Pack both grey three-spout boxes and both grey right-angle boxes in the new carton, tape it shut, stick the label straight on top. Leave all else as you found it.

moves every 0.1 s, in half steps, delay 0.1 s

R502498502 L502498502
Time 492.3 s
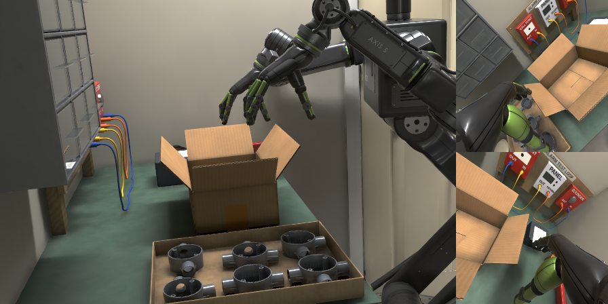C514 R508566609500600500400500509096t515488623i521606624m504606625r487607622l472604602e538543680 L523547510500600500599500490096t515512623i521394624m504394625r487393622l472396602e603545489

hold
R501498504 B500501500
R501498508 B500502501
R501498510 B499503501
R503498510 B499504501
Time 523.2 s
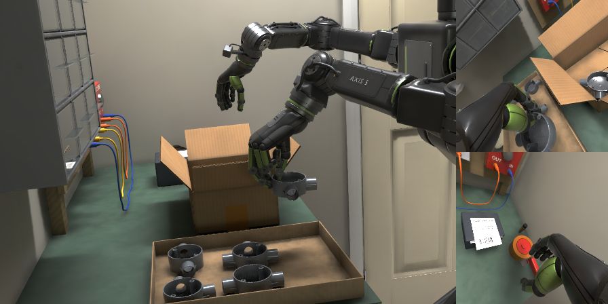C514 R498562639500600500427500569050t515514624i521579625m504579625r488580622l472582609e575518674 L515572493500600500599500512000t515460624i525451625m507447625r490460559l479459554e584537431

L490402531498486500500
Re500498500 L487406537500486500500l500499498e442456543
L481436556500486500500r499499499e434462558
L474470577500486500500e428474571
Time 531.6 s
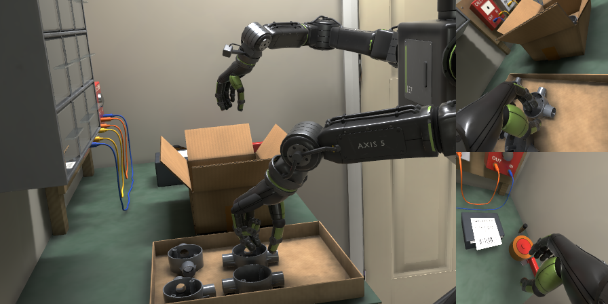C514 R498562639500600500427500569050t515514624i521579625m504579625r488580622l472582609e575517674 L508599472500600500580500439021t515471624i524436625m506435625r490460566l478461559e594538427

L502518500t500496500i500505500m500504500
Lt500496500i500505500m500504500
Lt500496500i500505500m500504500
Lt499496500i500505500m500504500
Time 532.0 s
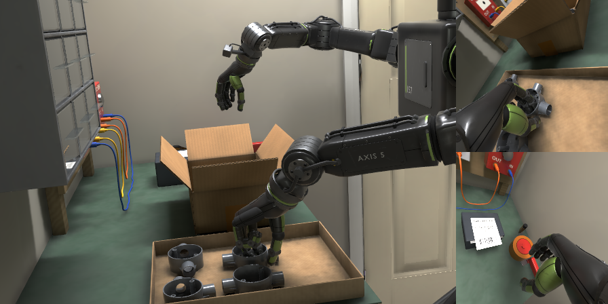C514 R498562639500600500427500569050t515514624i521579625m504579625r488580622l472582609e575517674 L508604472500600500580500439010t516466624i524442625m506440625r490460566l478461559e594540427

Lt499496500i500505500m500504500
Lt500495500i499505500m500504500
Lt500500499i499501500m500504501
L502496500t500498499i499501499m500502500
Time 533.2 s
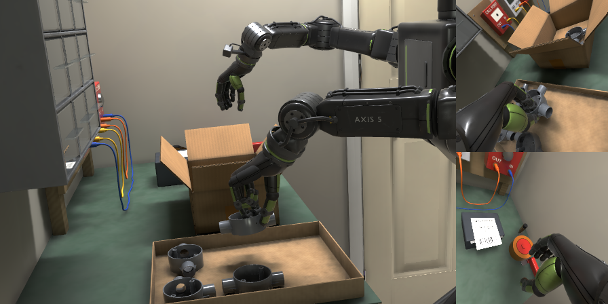C514 R498562639500600500427500569050t515514624i521579625m504579625r488580622l472582609e575517674 L508584476500600500583500444000t514460624i524448626m506446625r490460561l479461555e594534426

L494398548500480500500
L494400548500480500500r500499498l500499498
L491402553500480500500
L490414561500480500500e445460533
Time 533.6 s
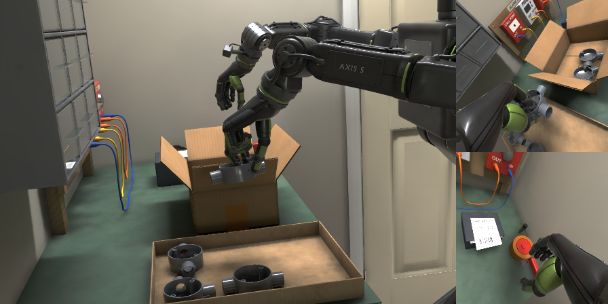C514 R498562639500600500427500569050t515514624i521579625m504579625r488580622l472582609e575517674 L506562486499600500590500456000t514460624i524448626m505446625r491460558l479460553e586528430

L488448581500480500500r499499499l500499499e438464542
L485486599500482500500
L482510607500482500500
L482520607500480500500r500498499
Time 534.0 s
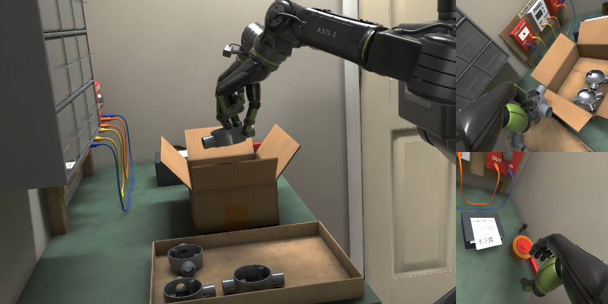C514 R498562639500600500427500569050t515514624i521579625m504579625r488580622l472582609e575517674 L503550503500600500595500470000t514460624i524448626m505446625r490459557l478459551e573522439

L484524605500480500500
L484522605502482502500e435494584
L484522605502482502500e440494589
L484522605500480502500e445496596
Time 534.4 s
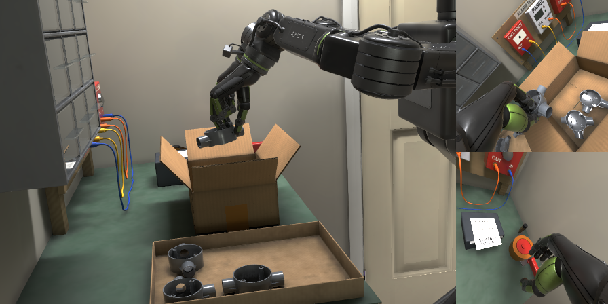C514 R498562639500600500427500569050t515514624i521579625m504579625r488580622l472582609e575517674 L499555527500600500599500484000t514460624i524448626m505446625r490457556l478459551e558520455

L485524603500480500500e450500606
L484524605500482500500e457506611
L483522603500482502500e467508613
L485520599502482502500e477504612
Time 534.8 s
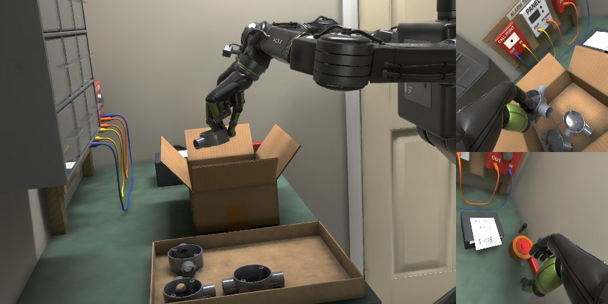C514 R498562640500600500427500569050t515514624i521579625m504579625r488580622l472582609e575517674 L495561550500600500600500499000t514460624i524448626m505446625r490457556l478459551e547520478

L487518583502484502500
L492512565500488502500
L496506534500494500500
hold
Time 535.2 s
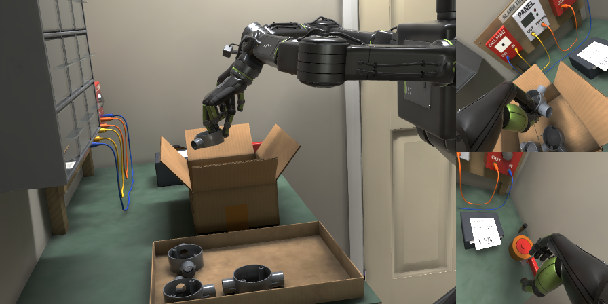C514 R498562640500600500427500569050t515514624i521579625m504579625r488580622l472582609e575517674 L491565570500600499599500511000t514460624i524448626m505446625r490457556l478459551e544521500

hold
L502496496502500502500
hold
hold
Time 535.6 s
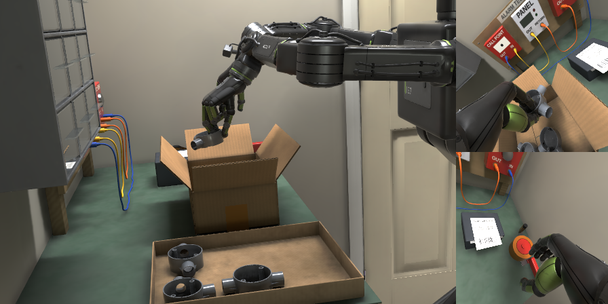C514 R498562639500600500427500569050t515514624i521579625m504579625r488580622l472582609e575517674 L491566571500600500599500512000t514460624i524448626m505446625r490457556l478459551e544522501

hold
hold
L502498496
L503498494
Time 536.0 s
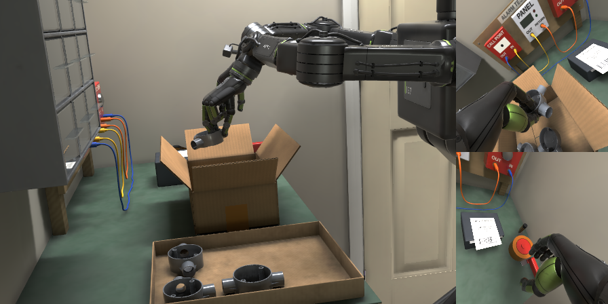C514 R498562640500600500427500569050t515514624i521579625m504579625r488580622l472582609e575517674 L491566571499600500599501512000t514460624i524448626m505446625r490457556l478459551e544522501

hold
L502498496t503480492m500511494
hold
hold
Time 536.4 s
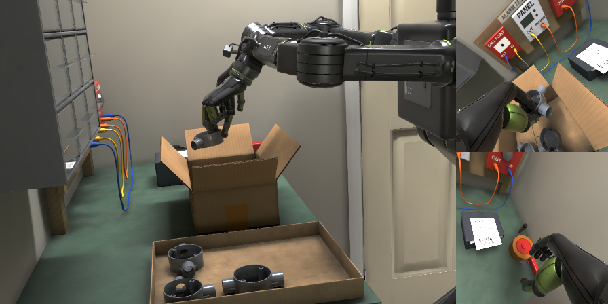C514 R498562640500600500427500569050t515514624i521579625m504579625r488580622l472582609e575517674 L491566571499600500599501512000t514460624i524448626m506446625r490457556l478459551e544522501

L504524499500496500500
L504554499500492500500
L504578499500490500500
L502592498500490500500e501548510
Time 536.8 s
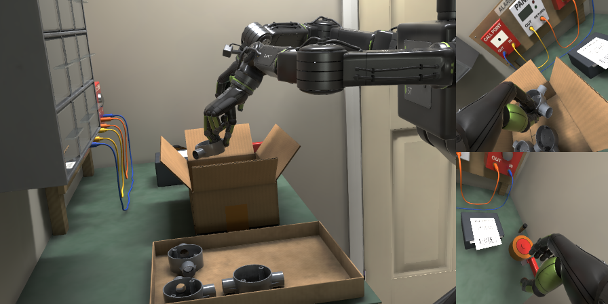C514 R498562640500600500427500569050t515514624i521579625m504579625r488580622l472582609e575517674 L491574571500600500599500516000t514460624i524448626m507446625r490457556l478459551e543525501

L502600498500494500500e503548510
L504594499e503548510
L504580499e503542510
L502560496
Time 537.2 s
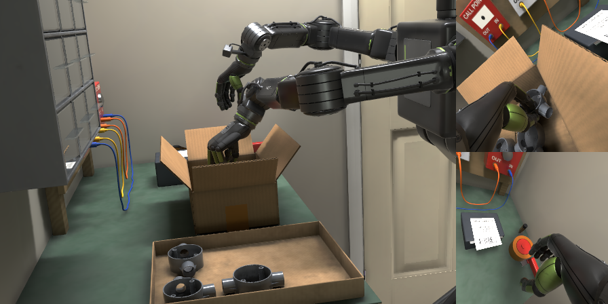C514 R498562640500600500427501569050t515514624i521579625m504579625r488580622l472582609e575517674 L492596571500600500598500520000t514460624i524448626m507446625r490457556l478459551e544536503

L502538498
L502524498
L502510498
L502504496
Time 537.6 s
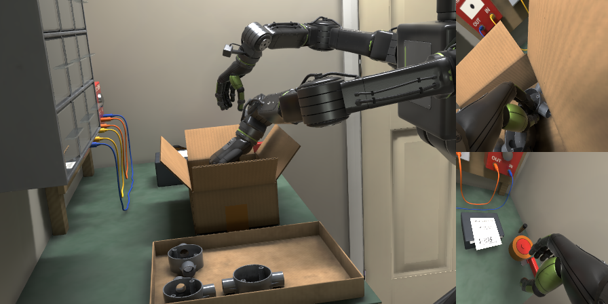C514 R498562640500600500427500569050t515514624i521579625m504579625r488580622l472582609e575518674 L492603571500600500598500520000t514460624i523449626m507447625r490457556l478459551e544541504

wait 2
L502502498t502490496i499505498m499505497
L502500498t501500500i500501500m500501500
L502498496t500502500i500498500m500498500
L502490496t500503500i500496500m500496500
L502470498t500509500i500487500m500489500r500501502l500501501
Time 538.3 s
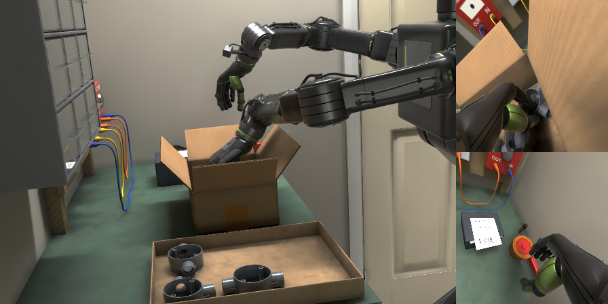C514 R498562640500600500427500569050t515514624i521579625m504579625r488580622l472582609e574518674 L491603571500600500598500520001t514463625i524448626m507446625r490457556l478459551e544541504

L503446494t501515500i500481500m500483500r500500504l501503503
L500432470500504500500t501511500i500486500m500488501r500501503l501502505
L498426441500508500500r500502506e498456435
L494430421500512500500i500499500l500500502e502454420
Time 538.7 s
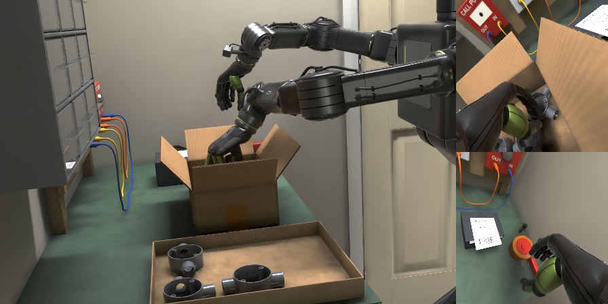C514 R498562640500600499427500569050t515514624i521579625m504579625r488580622l472582609e575518674 L491594568500600500598500518030t515476625i524430626m507430625r490458559l479461554e544537500

L493436410500514500500r500501505l500500502
L494440406500516498500r500500502
L494440408500516500500r500500502l500500502
L494442408500514500500
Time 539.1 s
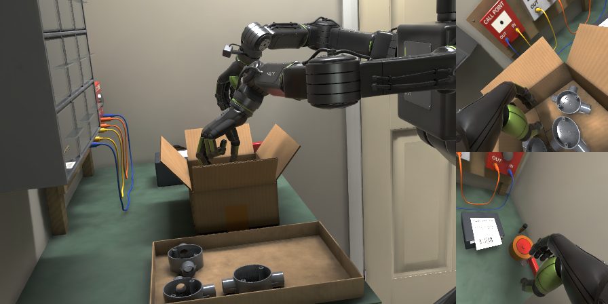C514 R498562639500600500427500569050t515514624i521579625m504579625r488580622l472582609e575518674 L489580549500600500600500508033t515477624i524429626m507429626r490460565l478461557e546528481

L494440406500514500500l501500502e532472423
L494440408500514500500e535470430
L494440406500514500500
L494446406500516498500
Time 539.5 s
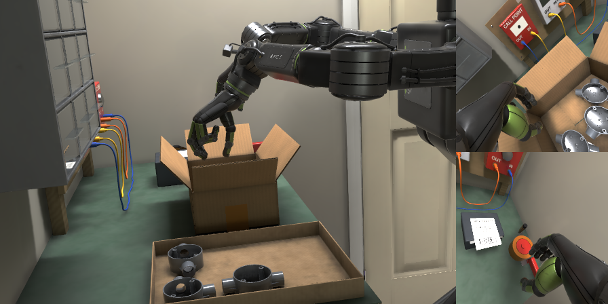C514 R498562640500600500427500569050t515514624i521579625m504579625r488580622l472582609e575517674 L488567530499600500600501497033t515477624i524429626m507429626r490460566l479461559e553522463

L492450404500516498500
L493468396500514500500
L494492392500514500500
L493518398500516500500e542516453
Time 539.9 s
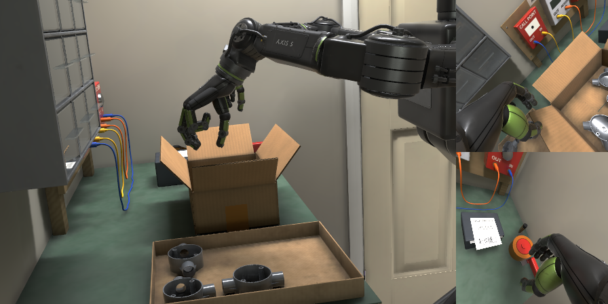C514 R498562640500600500427500569050t515514624i521579625m504579625r488580622l472582609e575517674 L486557508500600500599500486033t515477624i524429626m507429626r490460566l479461560e562521449

L493536400500516500500e540522459
L494548402500514500500e535526466
L494550404500514500500
L494550406498514500500
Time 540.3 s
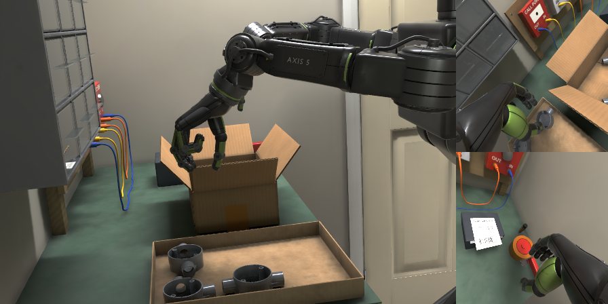C514 R498562639500600500427500569050t515514624i521579625m504579625r488580622l472582609e575517674 L484564486500600501597500474033t515477624i524429626m507429626r490460566l479461560e571526440

L494550406498516502500
L494552406500516502500
L494552406500514500500
L494552406500514500500
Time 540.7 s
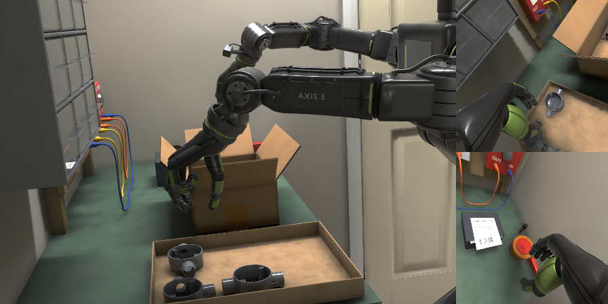C514 R498562639500600500427500569050t515514624i521579625m504579625r488580622l472582609e575517674 L482576466500600500593500463033t515477624i524429626m507429626r490460566l479461560e576532436

L494550408498516500500
L496540425498514500500
L497530443500510502500e484510514
L500516468
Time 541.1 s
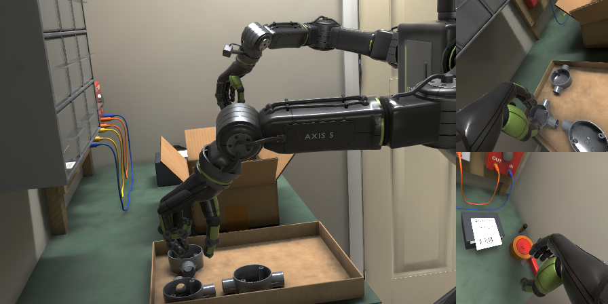C514 R498562639500600500427500569050t515514624i521579625m504579625r488580622l472582609e575517674 L480586446500600501589500454033t515477624i524429626m507429626r490460566l479461560e575538437

hold
L502496500498500500500
hold
L502498502
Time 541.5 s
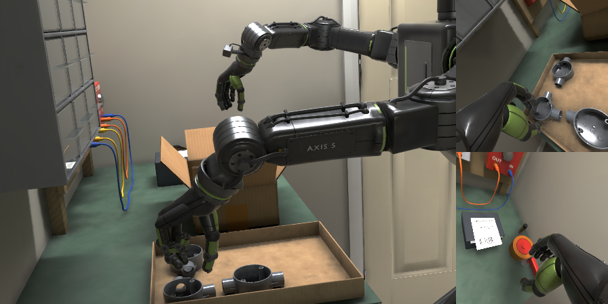C514 R498562639500600500427500569050t515514624i521579625m504579625r488580622l472582609e575517674 L480589442499600500588501452033t515477624i524429626m507429626r490460566l479461560e574538438

L504502502t500494500i500506500m500506500
L506520501500498500500
L508540499500496500500t500495500i500507500m500506500
L508546499500496500500t500495500i500507500m500506500
